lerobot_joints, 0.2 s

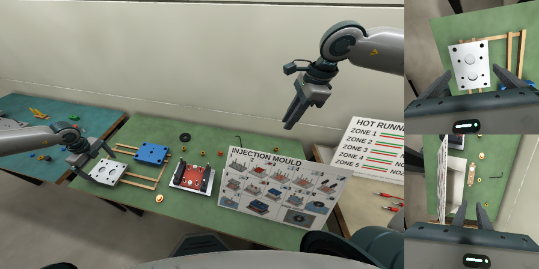R joints 118 67 -104 122 -74 94 -16, 472 -363 1198, 0 0 -100, 94 -33 0, 28. L joints 98 67 -124 108 -96 63 -68, 510 451 928, 0 0 -100, 94 -33 0, 128. Torso joints 819. Base. Camera 134 -8 1543, 67 -7 -74, -10 -100 0
{"right_j1.pos": 118.3, "right_j2.pos": 66.6, "right_j3.pos": -103.6, "right_j4.pos": 122.4, "right_j5.pos": -74.4, "right_j6.pos": 94.3, "right_j7.pos": -15.6, "right_grip.pos": 22, "left_j1.pos": 97.7, "left_j2.pos": 67.5, "left_j3.pos": -124.2, "left_j4.pos": 108.2, "left_j5.pos": -96.1, "left_j6.pos": 63.1, "left_j7.pos": -68.0, "left_grip.pos": 100, "t1.pos": 819.3, "forward.pos": 0.0, "left.pos": 0.0, "turn_left.pos": 0.0}

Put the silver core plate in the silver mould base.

{"right_j1.pos": 118.3, "right_j2.pos": 66.6, "right_j3.pos": -103.6, "right_j4.pos": 122.4, "right_j5.pos": -74.4, "right_j6.pos": 94.3, "right_j7.pos": -15.6, "right_grip.pos": 22, "left_j1.pos": 96.8, "left_j2.pos": 67.2, "left_j3.pos": -124.4, "left_j4.pos": 108.0, "left_j5.pos": -96.7, "left_j6.pos": 62.2, "left_j7.pos": -67.7, "left_grip.pos": 100, "t1.pos": 819.2, "forward.pos": 0.0, "left.pos": 0.0, "turn_left.pos": 0.0}
